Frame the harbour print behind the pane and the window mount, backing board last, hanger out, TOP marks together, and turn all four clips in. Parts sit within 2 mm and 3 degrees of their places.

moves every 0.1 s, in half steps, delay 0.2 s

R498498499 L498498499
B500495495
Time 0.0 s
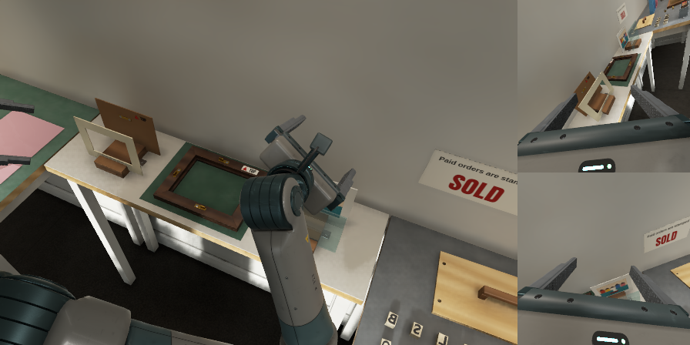C550 R535639382542543580568544441128e521681284 L367671421586542528515533407128e250697375

B498483483
B497468469
B495455457
B494448450
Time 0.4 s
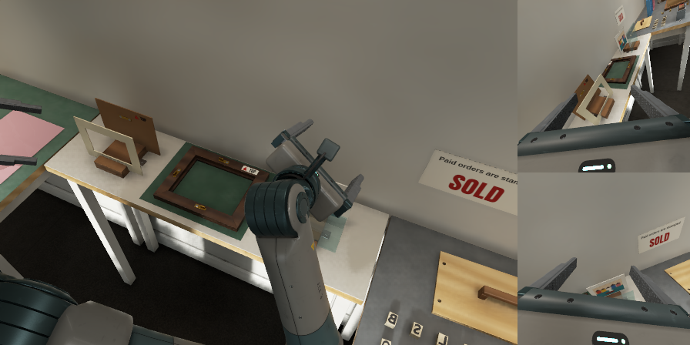C550 R544638372547542578565543437128e528681274 L378671419588542524510532406128e261697378

R507502494 B494448450
L495498497 B495455456
B496467467
B497482481
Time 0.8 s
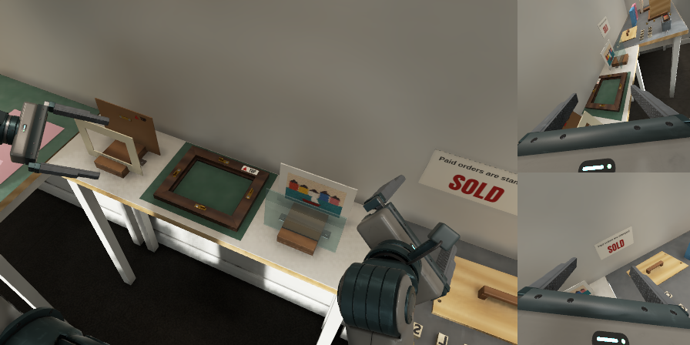C550 R579640335557543570555544429128e545681243 L422671406590543511496533406128e297697385

hold
hold
hold
hold
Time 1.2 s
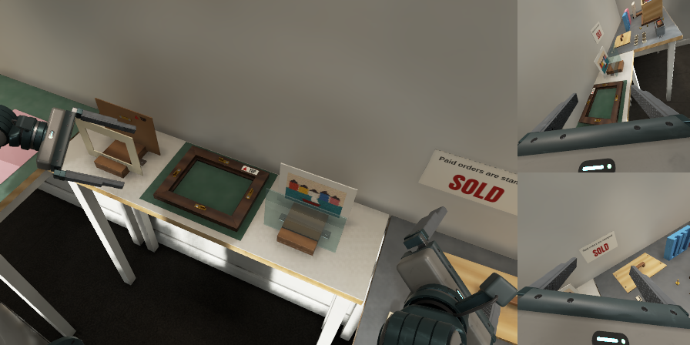C550 R582638327559542569553544427128e548680235 L428671404590542508493532406128e303697385

hold
hold
hold
hold
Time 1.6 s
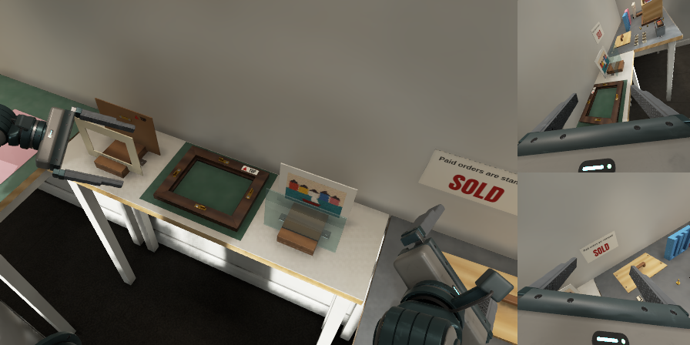C550 R583639327559543568553544427128e548681235 L429671403590543508493533406128e304697386

hold
hold
hold
R505498513500508492460 L495500505499502504460
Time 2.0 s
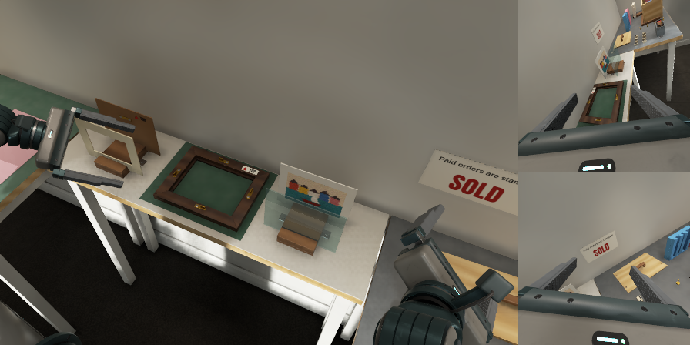C550 R583639327559543568553544427128e548681235 L428671404590542508493532406128e304697386

R514500531501516481460 L489502513498502507460
R522502554502524467460 L484506525497504511460
R522502569503526456460e507502527 L478510535496506516460
R516502570503522450475e500516533 L474512544495508522465
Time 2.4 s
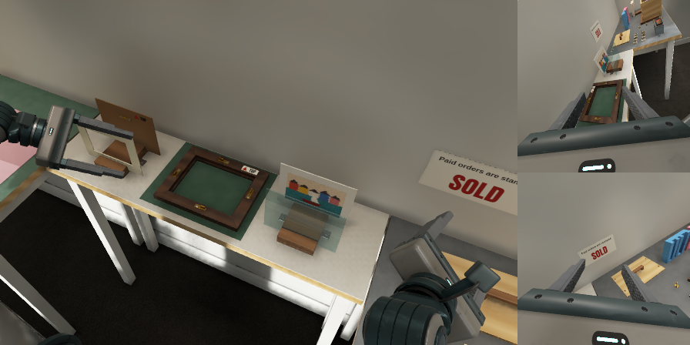C550 R585639330566539565551540424086e548680235 L428671405589545507491531405088e304696387

R505502565503514450500e490536534 L468514552494510526500
R494504566505506447500 L463514557493512529500
R485502570506498443500 L460514560492512531500
R476504573506492445500 L459514564492512533500
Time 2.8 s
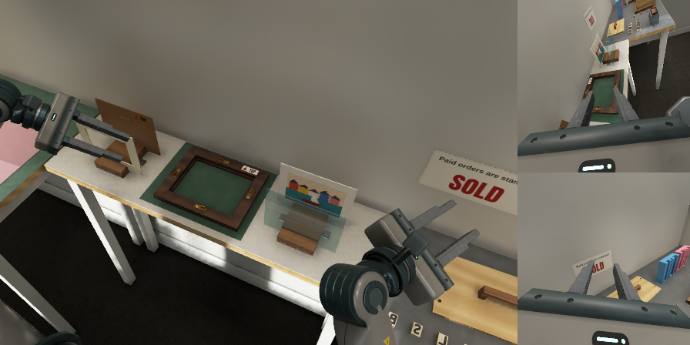C550 R588640343581516556551527418046e549682240 L423674413583556500482527405046e303689392

R469504570505486447500 L457516567492514533500
R461506572505480447500 L457516567492514533500
R454508578503472448500 L457514565492512533500
R448512578501468450500 L460514560494510533500
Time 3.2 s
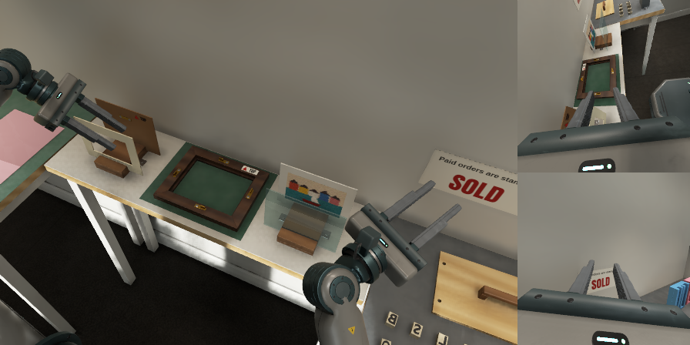C550 R583641357578485561563509423046e541694243 L415677426568573489469515406046e307676402

R446512572499466455500 L463512555495510530500
R441516573496460460500 L469510547496510526500e531456531
R435518577492454461500 L473508540495508522500e520450528
R436520570487452466500 L479504530496506516500e514458521
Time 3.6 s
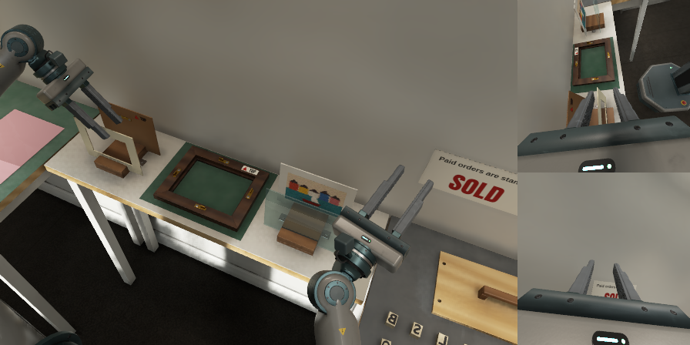C550 R574644371557466575577489437046e536699242 L409680436553583482461505408046e313668409

R438522564484454471500 L483502521497504511500
R435520558479452475500 L488500511500502506500
R430522557473448476500
R434522548472450478500
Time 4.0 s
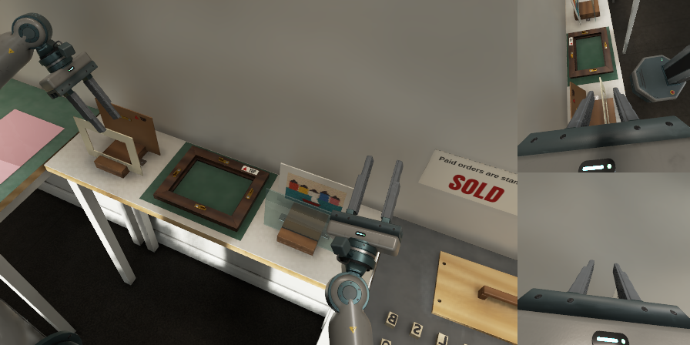C550 R564648382531464588586472458046e538698241 L406680441546586478458500409046e314663411

R440520538470454481500 L500498500
R442522532467458484500
R441524528463456485500
R447526520461458485500
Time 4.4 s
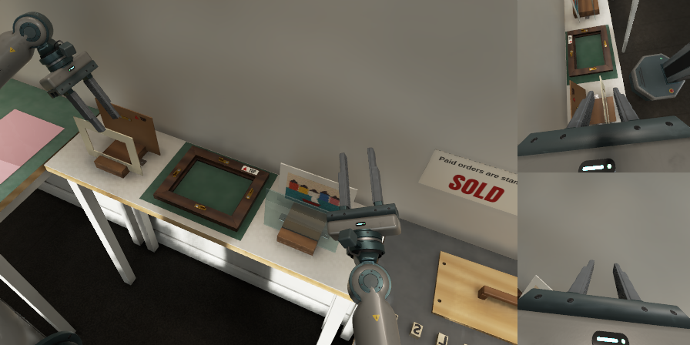C550 R551652392496480598589455494046e550679241 L406681441545587478458500409046e315662412

R454526512462462487500e550378524
R460526504460464488500e537402532
R459530500457466486500e527430539
R462532497455468487500e520452544
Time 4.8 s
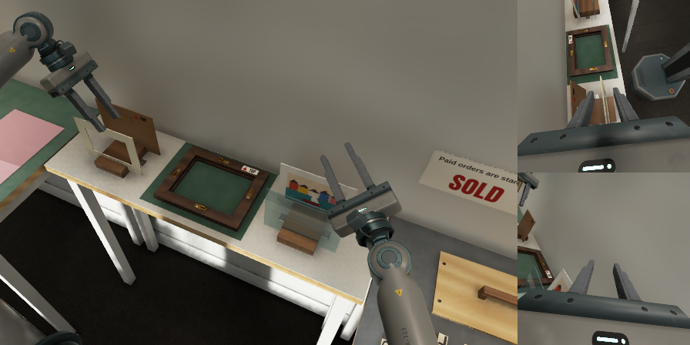C550 R543657395472503596583450526046e560658245 L406681441545587479458500409046e315662412

R464532495455470487500
R463532493453472487500
R462532489450472484500
R462530487448474485500
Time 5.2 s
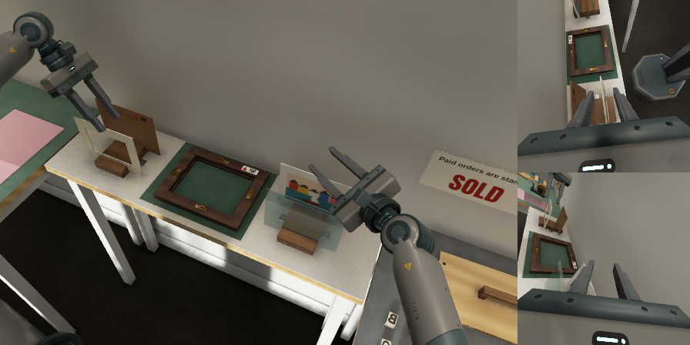C550 R537663395458527587573453550046e562652250 L406681441545587479458500409046e315663412

R465526486450476484500
R463528485450478484500
R460534481446480483500
R457544478441480480500
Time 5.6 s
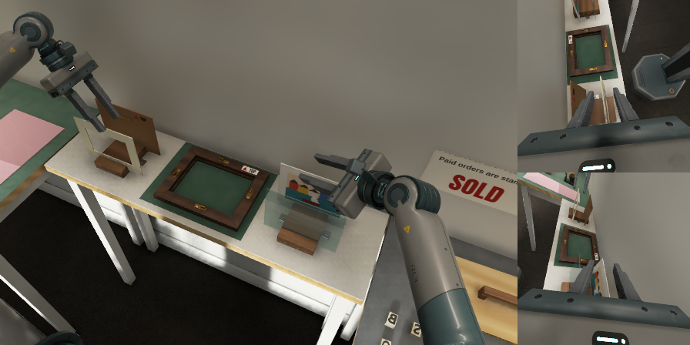C550 R531668393449554567560466573046e564648262 L406681441545587479458500409046e315662412

R457552478438480477500
R463548479445482479500
R473538482454486483500
R484524486470492489500
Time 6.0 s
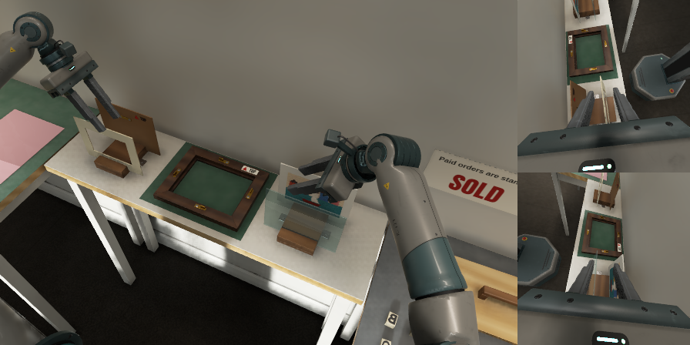C550 R524676390450578538547488587046e563644279 L406681441545587479458500409046e315662412

hold
R496502493
hold
hold
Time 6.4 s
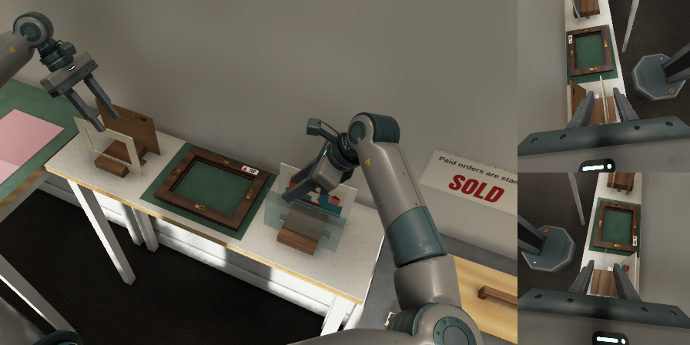C550 R521681388454586521542500591046e561642290 L406681441545587478458500409046e314662412

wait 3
R498498499 L497498497
hold
R497498497
hold
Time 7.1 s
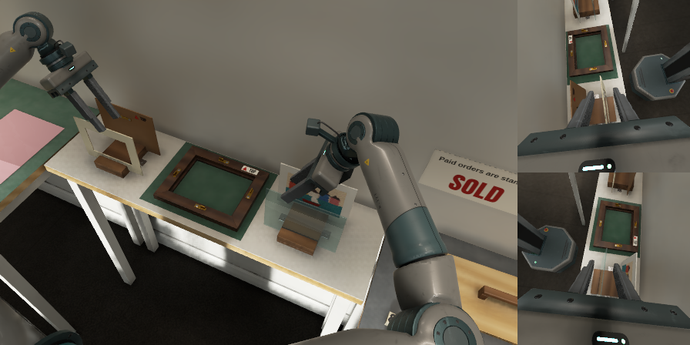C550 R521681388454586521542500591046e561642291 L406681441545587478458500409046e314663412

hold
hold
R489504505
R482514509
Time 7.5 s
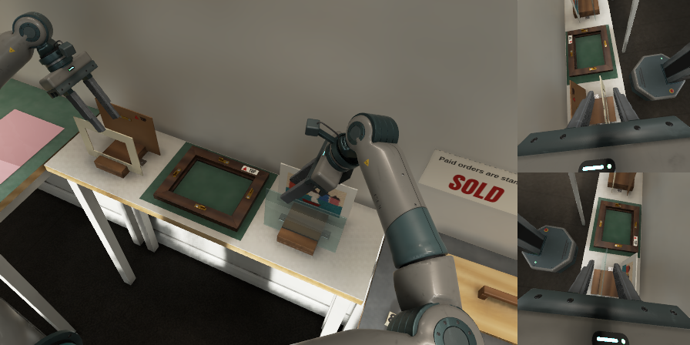C550 R521681387454586521542500591046e561642290 L406681441545587479458500409046e314663411

R478532510 L499498498
R483544506
R490554503
R496554499
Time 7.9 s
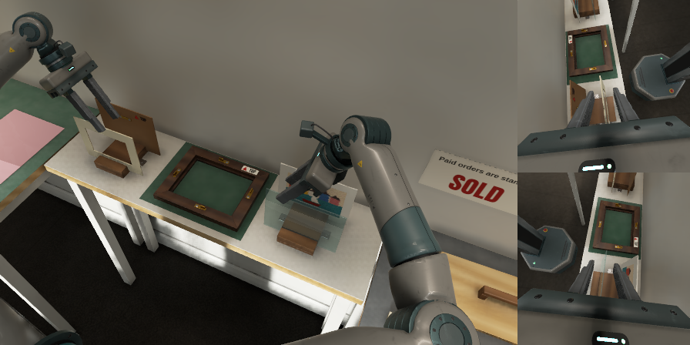C550 R518684389454586521542500591046e561643292 L406681441545587479458500409046e314663411

R498546499
R498536499
R498522499
hold
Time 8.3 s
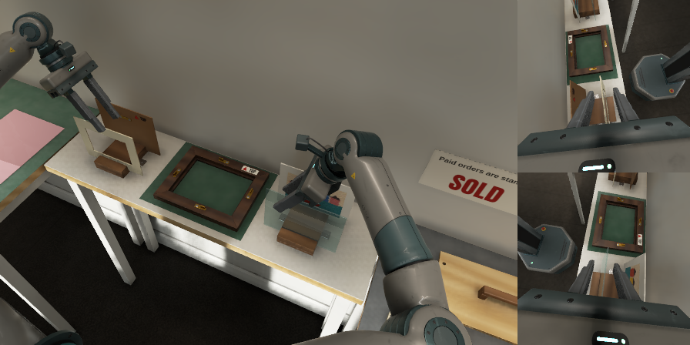C550 R517694390454586521542500591046e560648291 L406681441545587479458500409046e314663412

hold
R499498498
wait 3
R499498498500500500460
R499498498500500500460
R499498498500500500464
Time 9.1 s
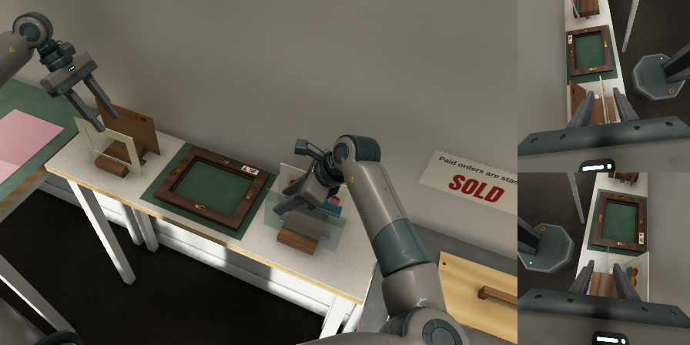C550 R517696390454586521542500591046e560649291 L406681441545587479458500409046e314663412

hold
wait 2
R498494499
R498480499
R498462501
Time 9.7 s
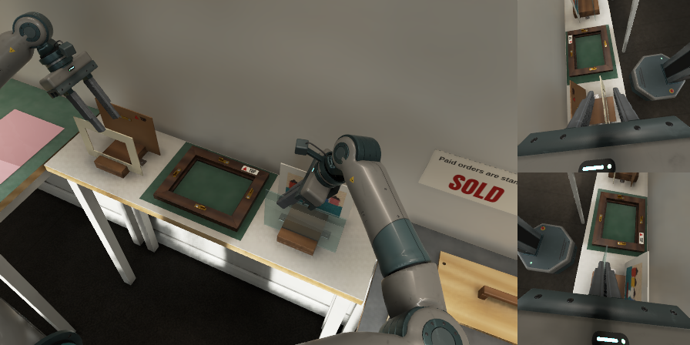C550 R517696389454586521542500591002e560649291 L406681441545587479458500409046e314663412

R493442504498502501500
R481434513494502502500
R452450537489504505500e483472569
R424474557484506508500e469486595
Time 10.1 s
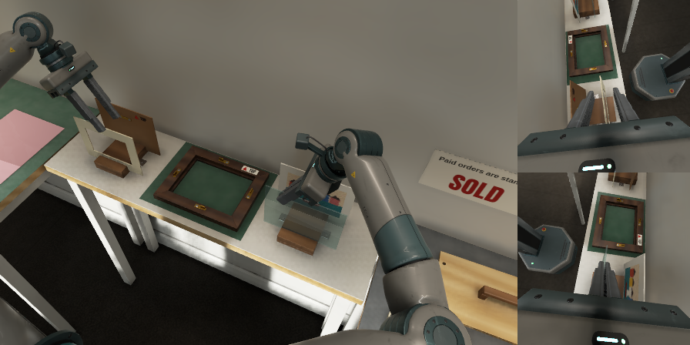C550 R517689390454586521543501590002e560646294 L406681441545587479458500409046e314663412

R404494568486510508500 L498498499
R394502569491512504500
R389504564496512501500
R388504560498510501500
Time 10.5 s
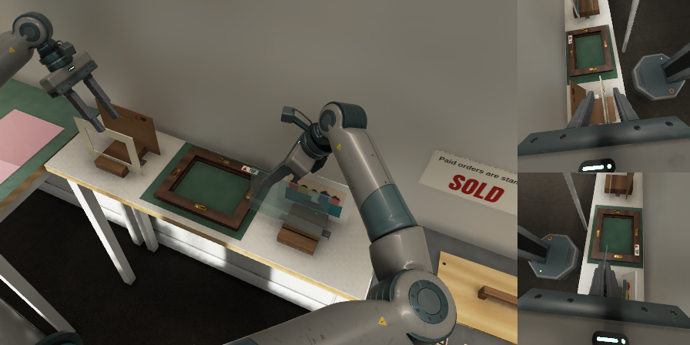C550 R504685400451586515546511588002e554644310 L406681441545587478458500409046e314662412

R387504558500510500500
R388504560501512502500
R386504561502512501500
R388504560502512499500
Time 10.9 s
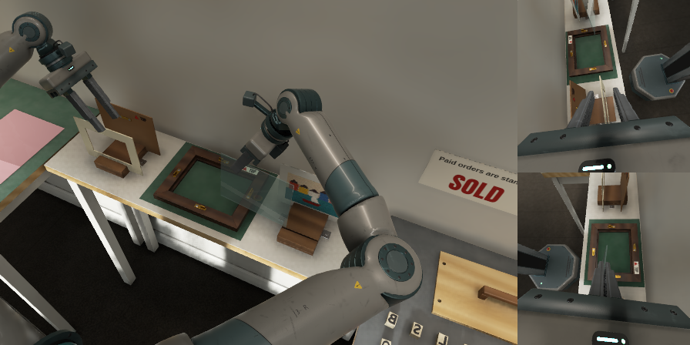C550 R487686410452586517551512585002e549645320 L406680441545587479458500409046e314662411

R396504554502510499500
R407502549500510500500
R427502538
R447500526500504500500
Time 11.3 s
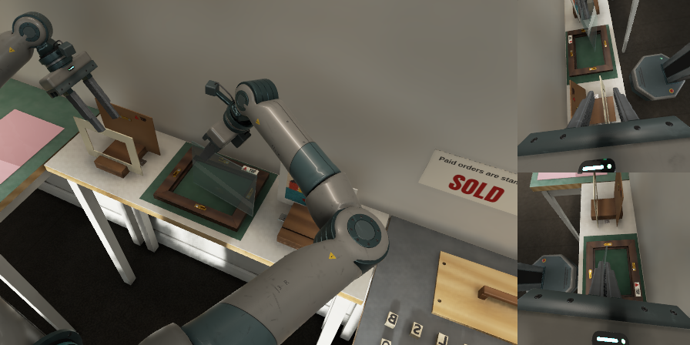C550 R465687421453586520557512581002e537646336 L405681441545587478458500409046e314662411

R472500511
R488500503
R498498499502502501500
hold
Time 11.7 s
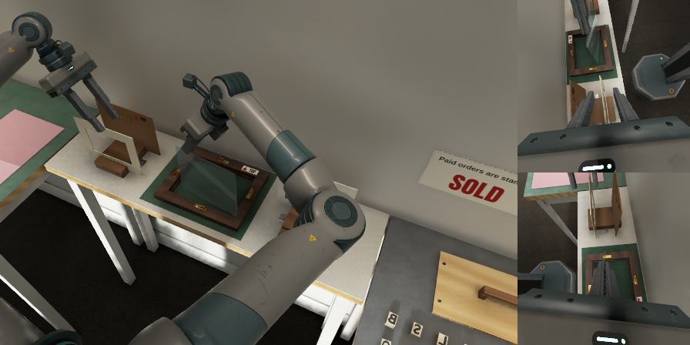C550 R457688426454586521559512580002e532645340 L405681441545586478458500409046e314662411

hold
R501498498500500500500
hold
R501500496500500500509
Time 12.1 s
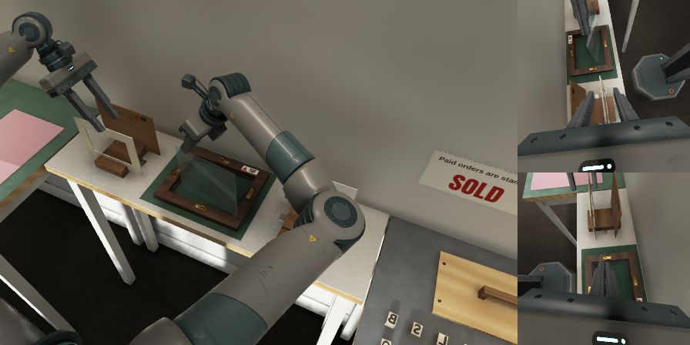C550 R456688426453586522560512579002e532646340 L405681441545586478458500409046e314662411

R500506494
R502514493499500498500
R504524491497498495500
R505532488494498491509
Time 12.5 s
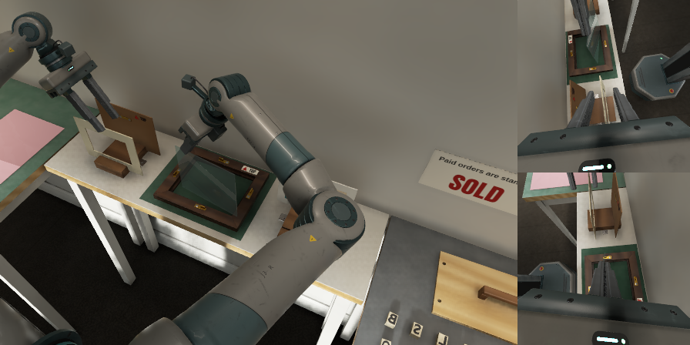C550 R456689426454586522560512579003e532646340 L405681441545586478458500409046e314662411

R505540488491498488500
R505538488489498488500
R504528491
R502514491495500495500
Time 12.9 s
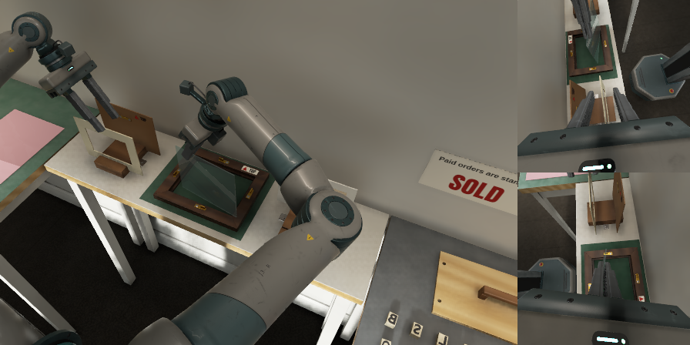C550 R457694425458589518560512579003e531646342 L405681441545586478458500409046e314662411

hold
R500504494
hold
R501502496
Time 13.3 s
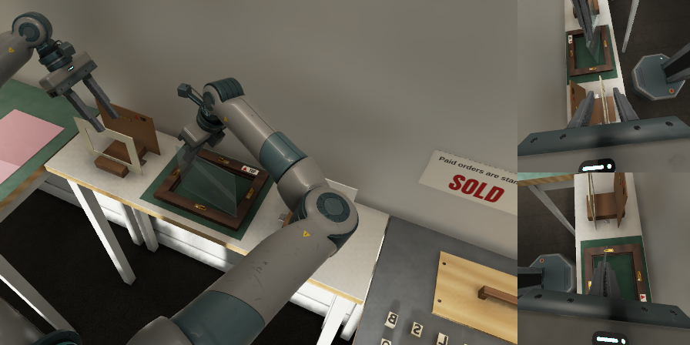C550 R457696424460590517560512579003e530646342 L405681441545586478458500409046e314662411

R501502496500500500490
hold
R501494496
R501482496
R501466502501502502500
R504454509504508507500
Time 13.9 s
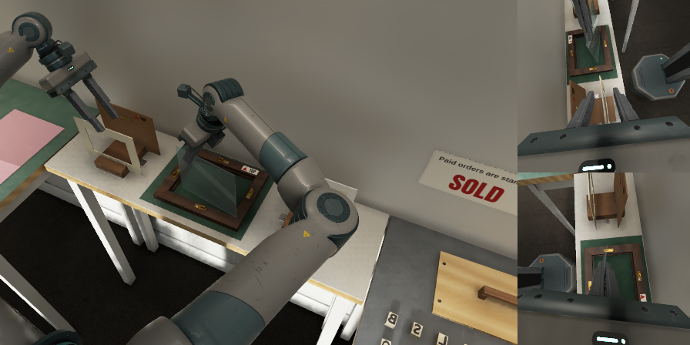C550 R457696424460590517560512579002e530646342 L405681441545586478458500409046e314662411

R506456517509512510500
R510464522511516512500
R509476520509514510500e512498489
R507488513506508507500
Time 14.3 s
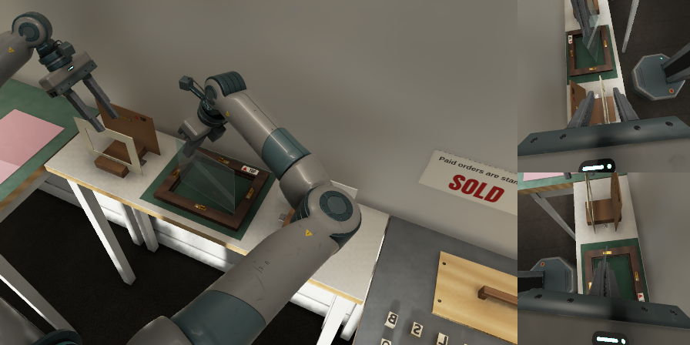C550 R458689427458588521563512577002e532645341 L405681441545586478458500409046e314662411

L501498498
hold
hold
hold
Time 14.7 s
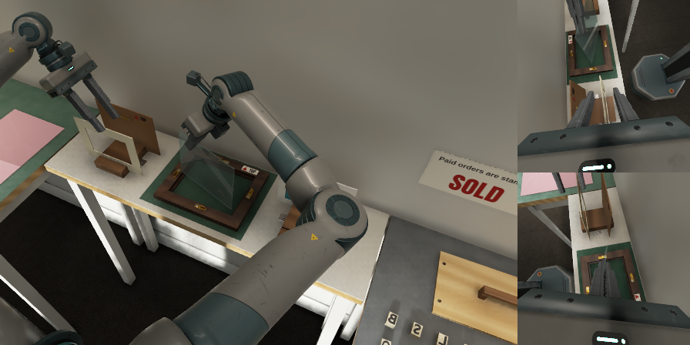C550 R459687429455586526566512574002e533644340 L405681441545586478458500409046e314663412

hold
R501496496
R503496495
hold
R503498495
R501498496
hold
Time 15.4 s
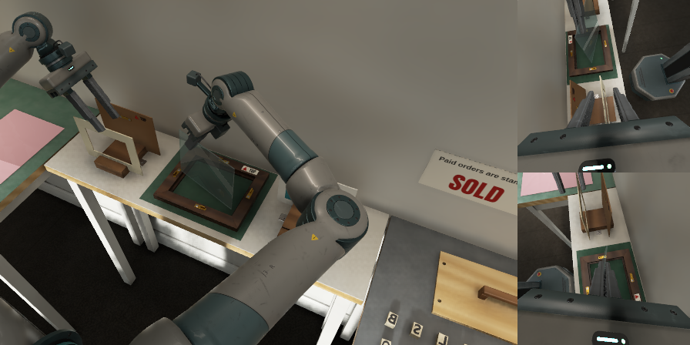C550 R459687429455586526566512574002e533644340 L406681441545586478458500409046e314663412

hold
R499512498 L501504498
R499526498 L503512497
R499538498 L507520494
R499536496 L509526494
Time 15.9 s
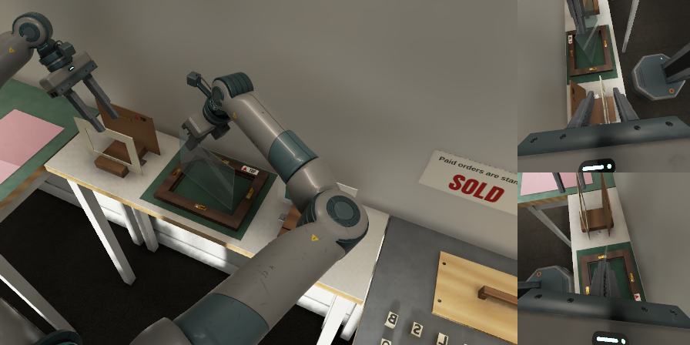C550 R459689429455586526566512574002e533645339 L406681441545586479458500409046e314663411

R493526487500492500500 L511530493
R486512479500482500500 L511532493
R482502470500476500500 L511534493
R478498464500472500500 L509534494
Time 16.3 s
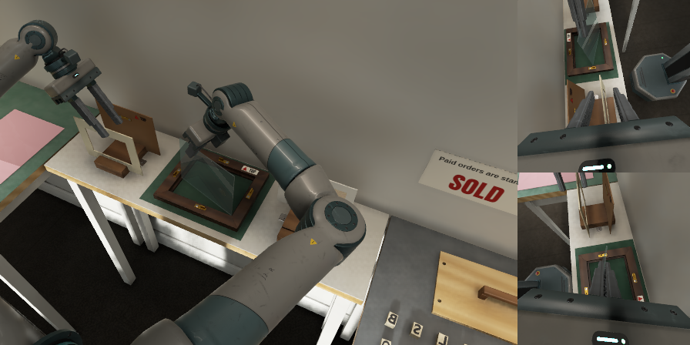C550 R458694428455586525564512575002e533648339 L407686441545586478458500409046e314665411

R478496462500472500500 L509534494
R480496464500474500500 L509528496
R484498469498478501500 L509524496
R487498474498482501500 L505518497
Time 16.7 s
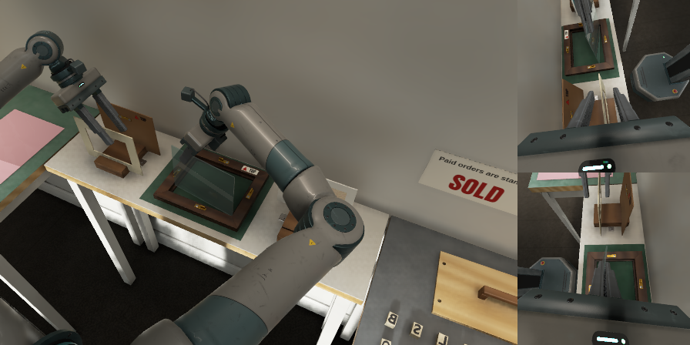C550 R454695423451586518551512585002e532649339 L409692440545586478458500409046e314668410

R491500482500488500500 L503510497
R495500487
hold
R500498494500498500500
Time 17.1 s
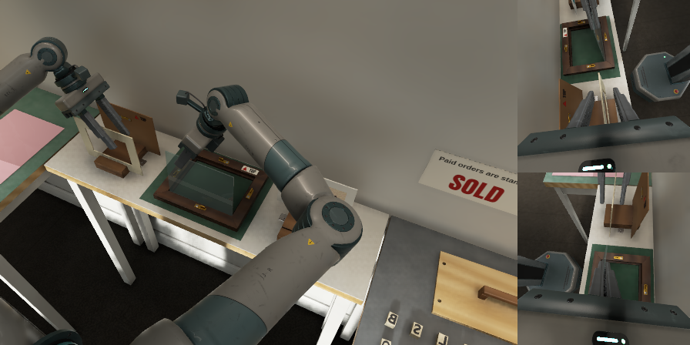C550 R452695419450586512543512590002e532650340 L409696440545586478458500409046e315670409

R501498496
hold
hold
hold
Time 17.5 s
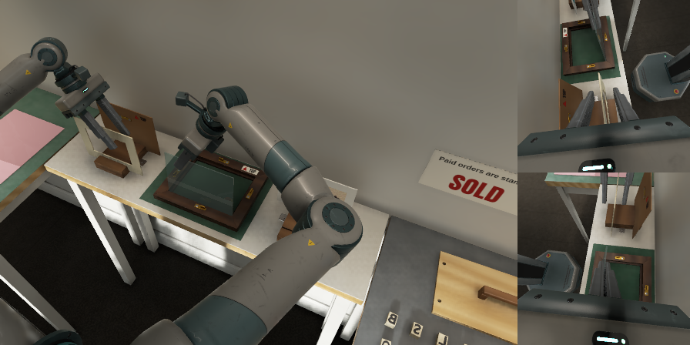C550 R452695418449586512542512590002e532650340 L409696440545586478458500409046e315670409

hold
L503496495
hold
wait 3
R501498498500500500540 L499498498500500500460
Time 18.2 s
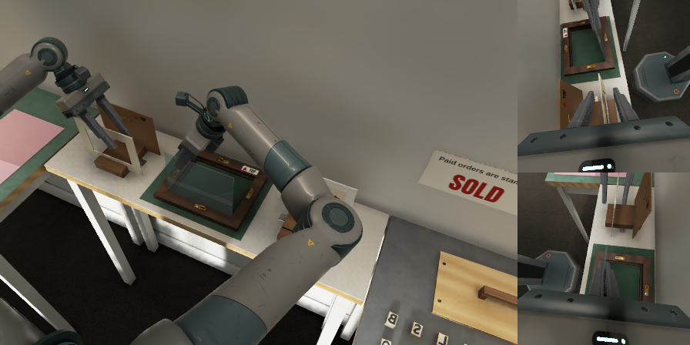C550 R452695418449586512542512590002e532650340 L410695440545586478458500409046e315670409

R501498498500500500540 L499498498500500500460
R501498498500500500540 L499498498500500500468
R499498498500500500540
R499500498500500500540
R501498498500500500540
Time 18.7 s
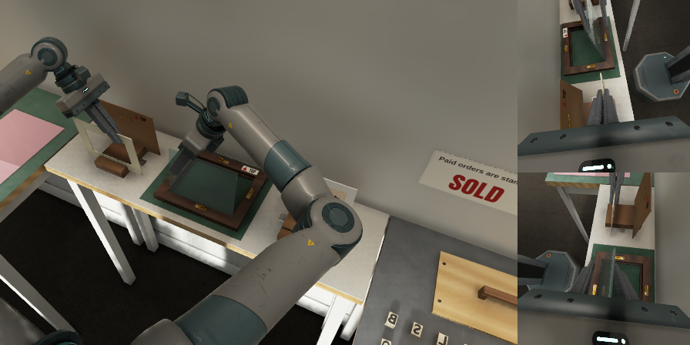C550 R452695419449585512542512590044e532650340 L410695440545586478458500409002e315670409

R501498498500500500540
R501498496500500500516
hold
hold
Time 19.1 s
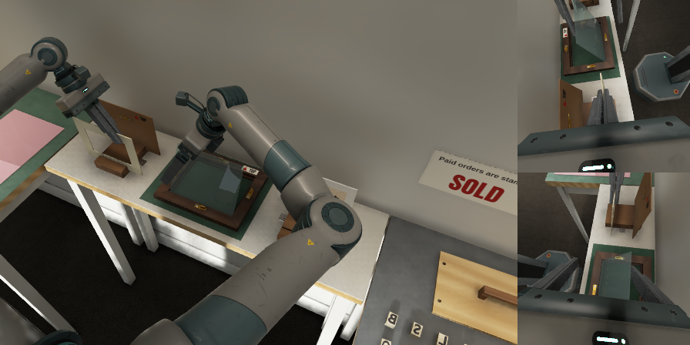C550 R452695419449586511542512590128e532650340 L410695440545586478458500409002e315670409

hold
R501500498
R503504505
R508514516
R513524526
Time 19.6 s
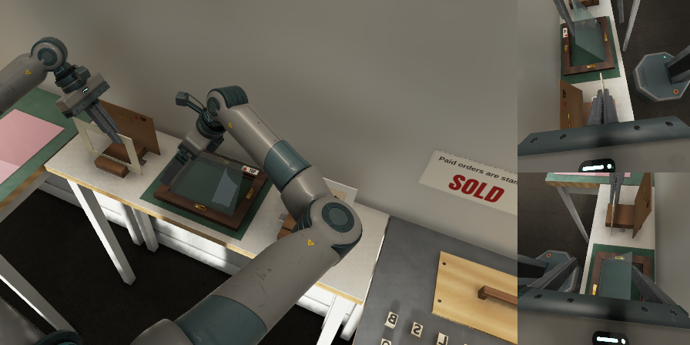C550 R452695419450586512542512590128e532650340 L410695440545586478458500409002e315670409

R517534533
R517542535
R517546535
R516548531
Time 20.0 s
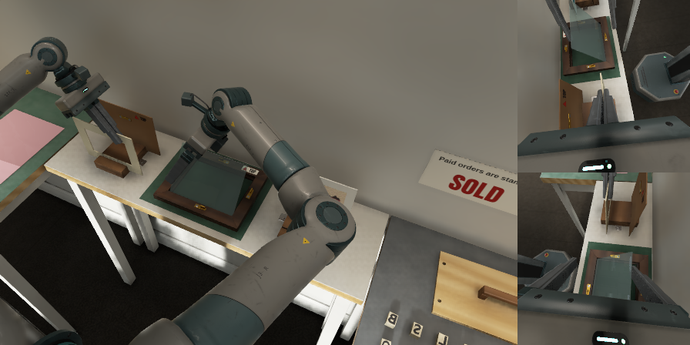C550 R454700424449586511541513590128e530651341 L410695440545586478458500409002e315670409

R516550529
R512552524
R511552520
R510548514
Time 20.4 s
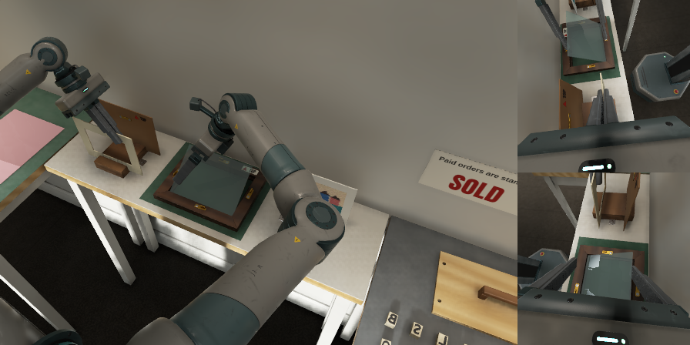C550 R457710430449585511541513590128e525656344 L410695440545586478458499409002e315670409

R507542511
R506530507
R505516505
R505506505
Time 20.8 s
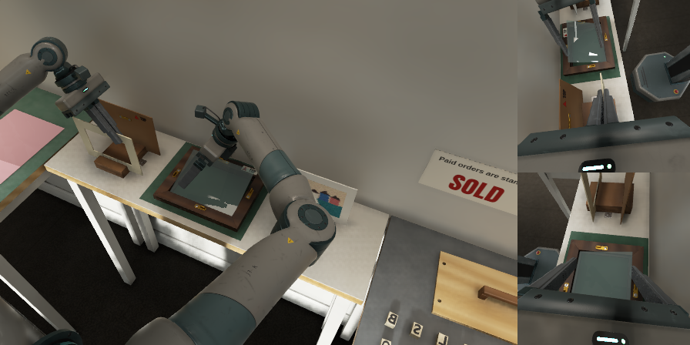C550 R459717433449585511541513590128e523659345 L410695440545586478458500409002e315670409

R503500505
R503498505
R503496505
R503486503
